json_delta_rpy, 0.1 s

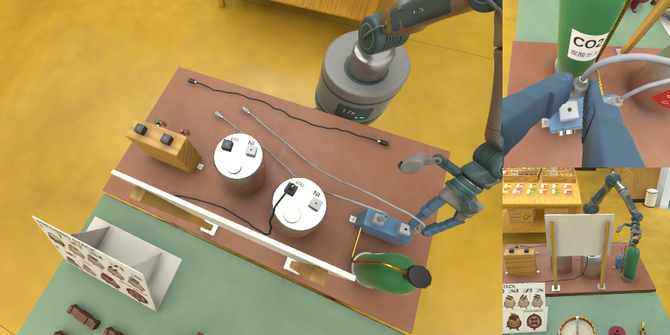R 653 153 214, 64 -42 -65, -52 -85 3, 18. Base. Camera 826 -217 980, -31 -15 -94, -22 97 -9

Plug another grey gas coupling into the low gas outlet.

{"arm": {"grip": 0.00}}
